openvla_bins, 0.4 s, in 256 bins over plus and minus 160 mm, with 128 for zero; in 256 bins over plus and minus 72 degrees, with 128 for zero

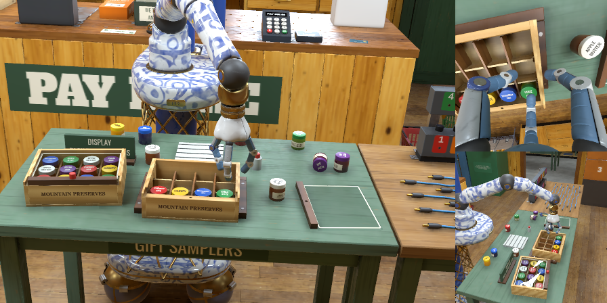R 9 46 1449, -2 91 41, 76 29 -59, 52, tips 0 -34 146, 30 17 147, -29 17 146. Base. Camera 760, 4 -90 -43

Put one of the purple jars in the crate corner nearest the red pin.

164 117 154 129 74 102 93 128 128 128 128 128 128 128 128 128 128 128 128
